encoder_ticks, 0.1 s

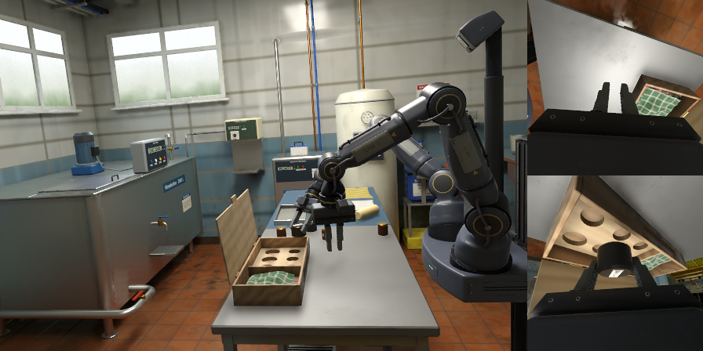R joints 24 41 27 92 -11 24 -49, 606 -164 986, 45 46 -77, -71 70 0, 56. L joints -16 23 -24 94 -6 62 -83, 473 258 1052, 2 -10 -100, 98 19 0, 18. Torso joints 562. Base. Camera 468 1398 1433, 16 -98 -15, -99 -15 -8
2324,2511,2354,3099,1927,2325,1492,56,1871,2313,1776,3115,1982,2755,1103,18,562,0,0,2048

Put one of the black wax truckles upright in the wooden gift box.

2231,2570,2318,3010,1911,2346,1534,54,1871,2313,1776,3115,1983,2756,1102,18,562,0,0,2048
